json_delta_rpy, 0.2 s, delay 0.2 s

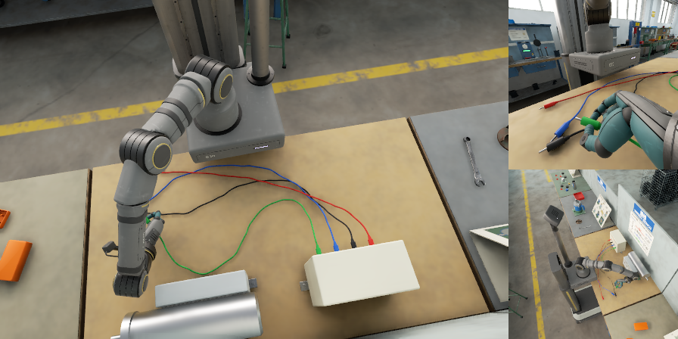R 319 -255 43, -65 -41 -64, -53 85 0, 3, tips 15 26 90, 15 47 91, 5 38 53. Base. Camera 617 35 918, -41 5 -91, 19 98 -3

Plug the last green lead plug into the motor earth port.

{"arm": {"position": {"x": 7.5, "y": 11.8, "z": 11.6}, "rotation": {"roll": 1.1, "pitch": 0.3, "yaw": 7.9}, "grip": 0.00, "thumb": {"thumb_x": 0.7, "thumb_y": 4.5, "thumb_z": -3.4}, "index": {"index_x": 1.0, "index_y": -4.3, "index_z": -4.2}}}
